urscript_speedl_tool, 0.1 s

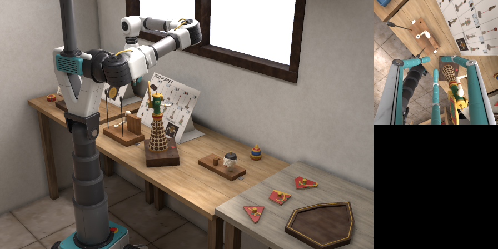R -268 767 2205, 1 100 1, 93 -1 -38, 36, tips 0 -24 200, 21 12 199, -21 12 200. Base. Camera 1104, 0 42 91, 100 0 0

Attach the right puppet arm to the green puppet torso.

speedl(in_tool([-0.039, -0.150, 0.076, -0.01, -0.03, 1.46]), a=5)
rq_move(203)
set_thumb([0.000, 0.000, 0.000])
set_index([0.000, 0.000, 0.000])
set_middle([0.000, 0.000, 0.000])
set_base([0.000, 0.000, 0.00])
